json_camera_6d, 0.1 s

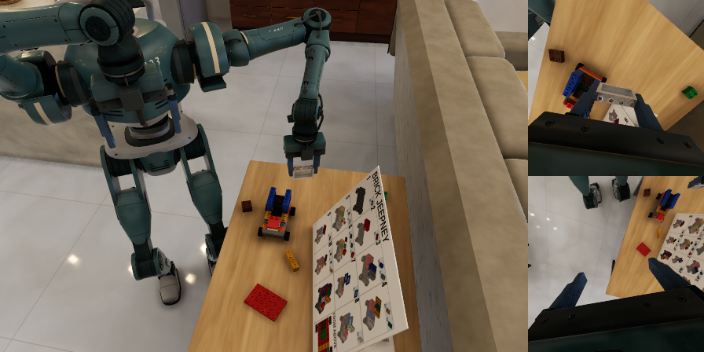R -221 -80 694, 3 71 70, 95 -25 21, 110. L 115 -18 1113, 3 71 70, 99 -11 6, 63. Base. Camera 929, -3 -71 -70
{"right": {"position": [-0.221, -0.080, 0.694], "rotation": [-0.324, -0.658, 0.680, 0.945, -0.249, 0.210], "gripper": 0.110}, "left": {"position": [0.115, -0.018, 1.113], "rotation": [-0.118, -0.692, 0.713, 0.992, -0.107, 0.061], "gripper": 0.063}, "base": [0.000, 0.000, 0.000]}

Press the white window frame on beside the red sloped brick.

{"right": {"position": [-0.221, -0.080, 0.694], "rotation": [-0.325, -0.657, 0.680, 0.945, -0.249, 0.210], "gripper": 0.110}, "left": {"position": [0.094, -0.032, 1.067], "rotation": [-0.023, -0.698, 0.715, 0.999, -0.040, -0.008], "gripper": 0.053}, "base": [0.000, 0.000, 0.000]}
